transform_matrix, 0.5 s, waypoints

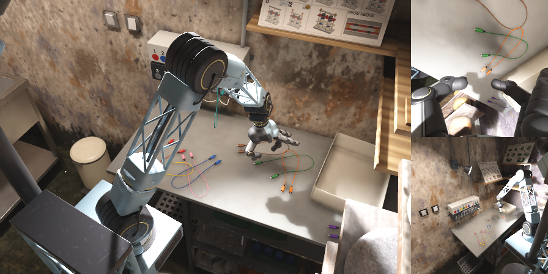R 658 -207 192, 10 -21 -97, 78 -59 20, 46, tips 0 -36 158, 30 125 157, 0 34 160, -30 125 157. Base. Camera -249 -486 1239, 59 37 -72, 52 -85 -2
matrix: 0.612 0.785 0.096 0.658 0.784 -0.585 -0.208 -0.207 -0.107 0.203 -0.973 0.192; gripper: 0.046; thumb: 0.000 -0.036 0.158; index: 0.030 0.125 0.157; middle: 0.000 0.034 0.160; ring: -0.030 0.125 0.157
base: 0.000 0.000 0.000

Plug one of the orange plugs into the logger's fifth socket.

matrix: 0.962 0.264 -0.067 0.639 0.259 -0.963 -0.072 -0.276 -0.083 0.052 -0.995 0.123
